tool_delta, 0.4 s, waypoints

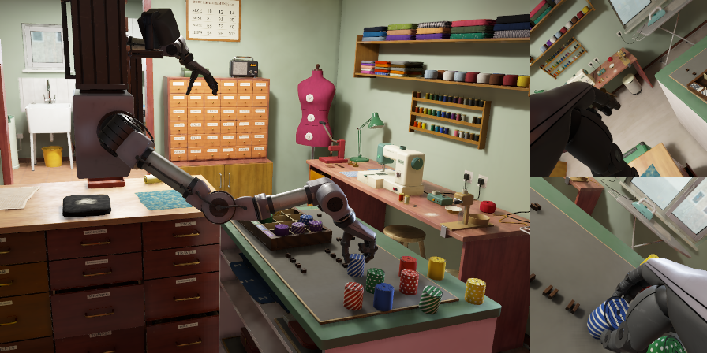R 291 580 1369, 0 100 1, 94 0 35, 43, tips 15 17 124, 23 75 125, 5 75 125, -11 41 66, -27 38 59. L -264 167 2122, 0 100 0, -94 0 -34, 96, tips 15 12 123, 26 -105 124, 5 -106 125, -16 -106 122, -40 -102 103. Base. Camera 1545, 1 24 97, 100 -3 0

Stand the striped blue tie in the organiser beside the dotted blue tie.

R509499454500500496481t501515497i499493499m500492497r500500495l500500496 B500500500
